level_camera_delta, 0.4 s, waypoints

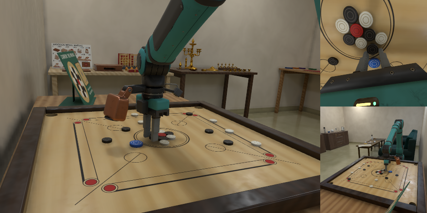R -16 262 710, 0 100 0, 60 0 -80, 30. Base. Camera 289, 1 23 97, 100 -5 0

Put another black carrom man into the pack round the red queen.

R503513502500502500498 B500500500
